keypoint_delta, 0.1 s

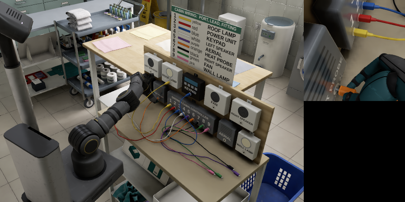R 15 994 1495, 23 65 72, 46 58 -67, 0, tips 11 31 103, 13 49 105, 5 38 53. Base. Camera 1054, 0 56 83, 100 1 0

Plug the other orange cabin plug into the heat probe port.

R503499505503502498502502497t506526486i507470483m500500500 B500500500
